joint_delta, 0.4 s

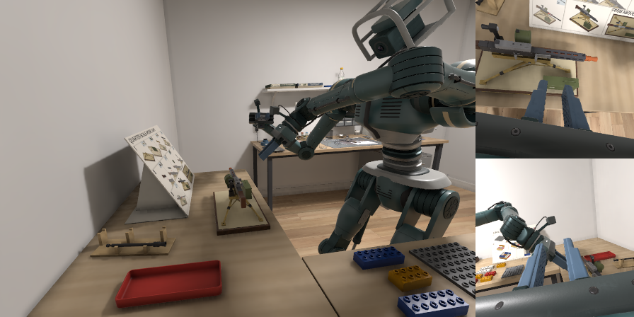R joints 15 27 18 106 -61 76 -58, 451 -238 293, 33 92 20, 94 -35 7, 26. L joints 100 11 -105 99 -129 64 84, 536 -65 170, 67 -23 -71, -31 -95 1, 22. Torso joints 418. Base. Camera 850 601 345, -31 -92 -24, -94 32 -4

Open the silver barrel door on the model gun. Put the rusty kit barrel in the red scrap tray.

L533500424466497469579500
